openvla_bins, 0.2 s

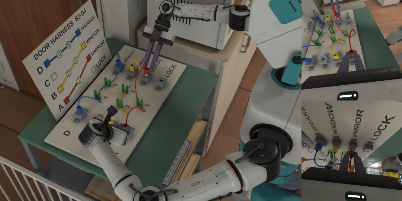R -12 -139 1550, -32 94 11, 89 34 -29, 19. L -96 102 1340, 32 -1 95, 89 34 -30, 19. Base. Camera 1144, 0 -66 -75

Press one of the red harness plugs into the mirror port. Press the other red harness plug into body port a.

128 132 133 129 129 127 0 128 133 133 128 128 128 0 128 128 128
